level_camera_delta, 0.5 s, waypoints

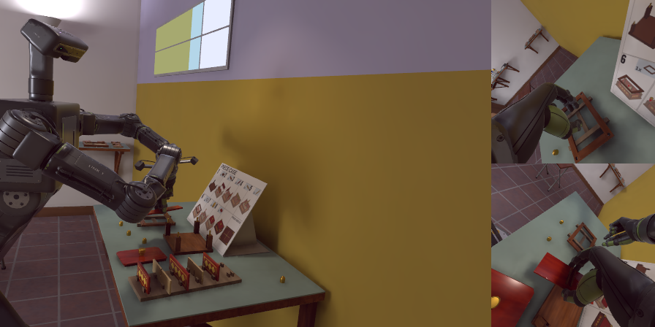R -269 399 1312, 16 98 -7, -48 14 86, 45, tips 15 16 124, 24 76 126, 6 76 125, -10 43 56, -22 42 51. L -291 406 1537, -1 100 1, 27 1 -96, 23, tips 15 -28 124, 24 -65 126, 7 -66 126, -10 -40 66, -22 -39 60. Base. Camera 535, 1 15 99, 100 -10 0

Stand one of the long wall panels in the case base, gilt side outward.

R507466489489448460486t501512499i500494499m500494499r500500500l501499501 L500500500t500500501i500500500m500500500r500500500l500500500 B500500500
